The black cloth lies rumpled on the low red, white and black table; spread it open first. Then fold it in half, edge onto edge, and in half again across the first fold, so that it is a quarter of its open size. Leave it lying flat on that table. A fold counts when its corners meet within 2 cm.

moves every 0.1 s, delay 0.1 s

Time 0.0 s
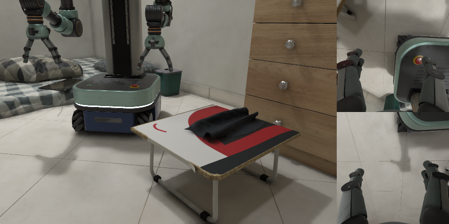C519 R361537523500600500599500489126t500425646i512574647m488574647e369506597 L482548541500600500401500511126t500575645i512426647m488426647e488492620

hold
R500499500 L508497491499497500500
L520492476498492500500
L530489465498489499500
L533488461498487499500
L534488459497486499500
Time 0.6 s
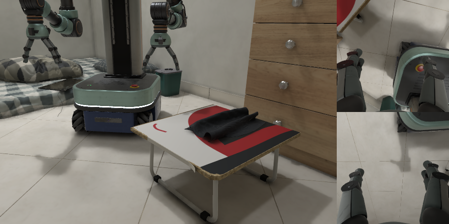C519 R361537523500600500599500489126t500425646i512574647m488574647e369506597 L492545528501600497400501497126t500575645i512426647m488426647e516494605

L534488459496486499500
L533488460497487499500
L534487460497487499500
L534487459497487499500
L533487460496487499500
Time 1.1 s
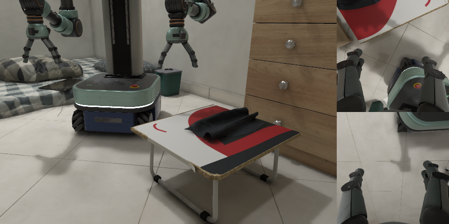C519 R361537523500600500599500489126t500425646i512574647m488574647e369506597 L510539507504600493404502472126t500575645i512426647m488426647e543482582

L533487460496487499500
L534488460497487499500
L533488461497487499500
L532488461496487499500
L533487460496486499500
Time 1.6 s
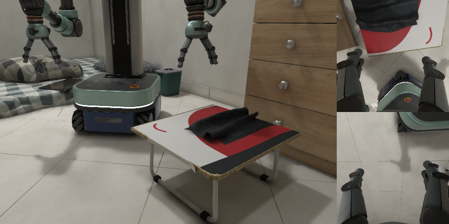C519 R361537523500600500599500489126t500425646i512574647m488574647e369506597 L526533487507599489412501452126t500575645i512426647m488426647e548477570

L533487460497487498500
L527489468497489498500
L514494483
hold
hold
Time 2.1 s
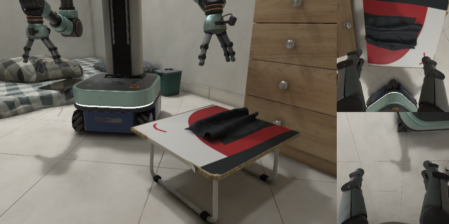C519 R361537523500600500599500489126t500425646i512574647m488574647e369506597 L539529472511598487422500437126t500575645i512426647m488426647e545478558

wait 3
L499498501
hold
L499498501
hold
hold
R500500501
R500503501e500504500 L500502500e500504499
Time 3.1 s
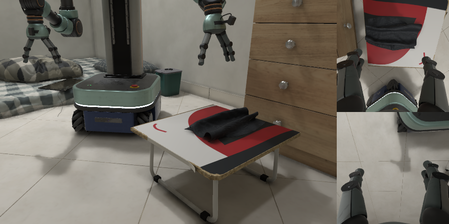C519 R361537523500600500599500489126t500425646i512574647m488574647e369506597 L539528472511598486422500437126t500575645i512426647m488426647e545478558

R500510500e500511500 L500509500e500511499
R500518500e500518500 L499517500e500518500
R500524500e500521501 L499523501e499523500
R500526501e500521502 L500526501e498524500
R499524501e500521501 L500523500e498523500
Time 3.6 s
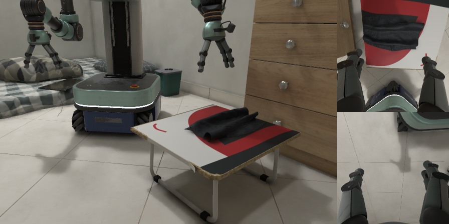C519 R361544523500600500599500489126t500425646i512574647m488574647e369512598 L539536472511598486422500437126t500575645i512426647m488426647e545485558

R499522501e500521501 L500521500e499522500
R500520500e500521500 L500518500e500520500
R500519500e500521499 L500519501e500520500
R500520500e500521499 L500519501e500521500
R499519500e500521499 L500518500e500520500
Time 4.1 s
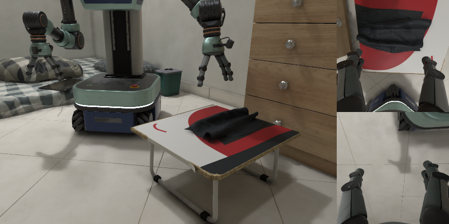C519 R361558523500600500599500489126t500425646i512574647m488574647e369525598 L539549472511598486422500437126t500575645i512426647m488426647e544499558

R500516500e500521498 L500515500e502518499
R500509500e500518497 L499509500e503514499
hold
hold
hold
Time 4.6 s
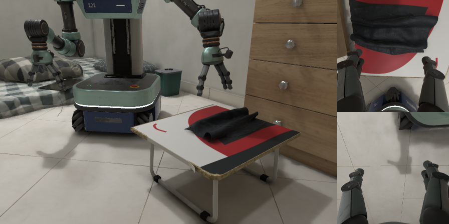C519 R361563523500600500599500489126t500425646i512574647m488574647e369532597 L539555472511598486422500438126t500575645i512426647m488426647e545504558

L500500501
hold
Lt500501499i500499499m500499499
Lt500508496i500492496m500492496
Lt500517489i500482490m500482490
